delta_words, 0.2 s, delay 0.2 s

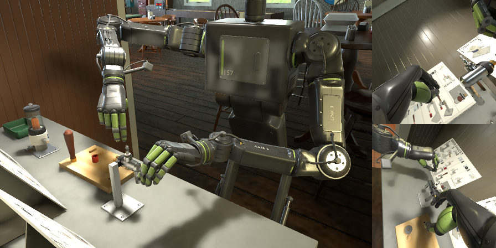R -194 376 766, -2 100 -1, 13 -1 -99, 46, tips 15 15 125, 23 76 126, 6 77 125, -10 40 66, -22 39 60. L -103 393 561, -68 51 -53, 40 86 31, 0, tips 15 -41 124, 21 -51 125, 4 -50 125, -12 -51 122, -28 -53 109. Base. Camera 1393, -1 42 91, 100 2 0

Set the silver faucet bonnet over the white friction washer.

R left 8 down 74 away 32 tipaway 1 cw 12 tipright 1 close 11t500506499i500496499m500496499r500500499l501500499 L right 0t501497499i500503499m500500500r500500500l500500500 B500500500
